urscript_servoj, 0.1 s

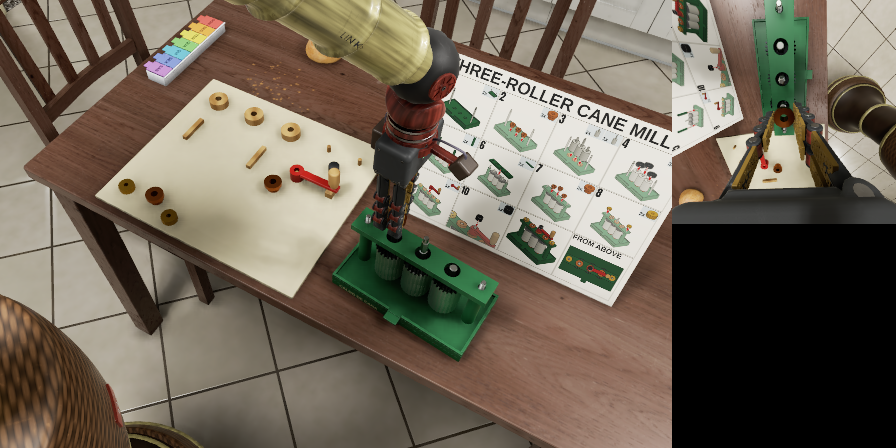R joints -4 29 26 79 0 46 -115, 673 48 189, 0 0 -100, -88 -48 0, 30. Torso joints 258. Camera 356 -373 898, 26 51 -82, 90 -44 1
servoj([-0.0721, 0.5016, 0.4592, 1.3831, 0.0061, 0.7963, -2.0026])
rq_move(196)
set_torso([0.258])

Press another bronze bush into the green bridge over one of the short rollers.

servoj([-0.0701, 0.5174, 0.4649, 1.3755, 0.0044, 0.7788, -2.0032])
rq_move(207)
